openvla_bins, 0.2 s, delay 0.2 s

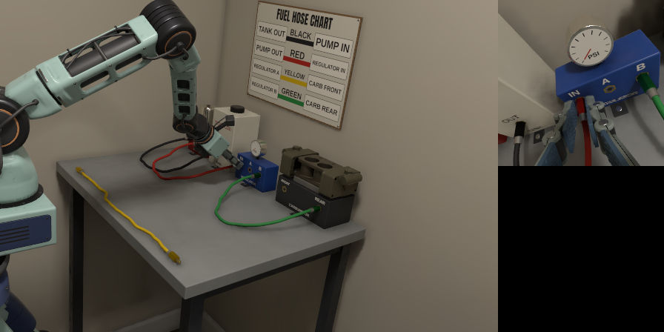R -43 -14 1530, 45 41 79, 59 54 -61, 15. Base. Camera 580, 12 -93 -34

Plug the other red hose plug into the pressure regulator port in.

126 128 127 131 127 130 0 128 128 128
